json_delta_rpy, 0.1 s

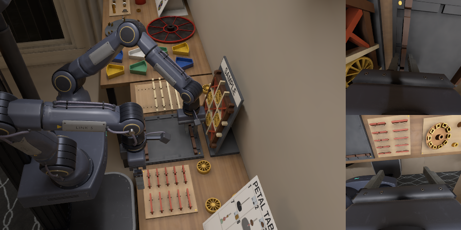R 322 -308 238, 0 0 -100, 0 -100 0, 110. L 539 6 24, 0 0 -100, -100 0 0, 24. Base. Camera 372 -904 1073, 7 69 -72, 99 -13 -3

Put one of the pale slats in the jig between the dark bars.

{"left": {"position": {"x": -0.3, "y": 1.2, "z": 9.6}}}
